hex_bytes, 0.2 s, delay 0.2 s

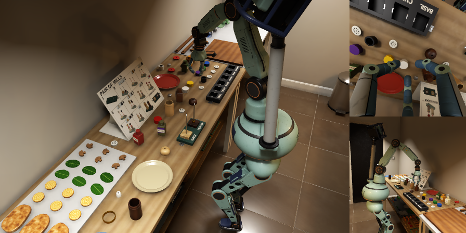R 133 926 1587, -1 100 0, -58 0 -81, 38, tips 0 -27 146, 23 14 146, -24 14 146. Base. Camera 1088, -1 63 78, 100 1 0

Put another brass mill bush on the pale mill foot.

800800800800800800BB88008008008008008008008008007FF64E864
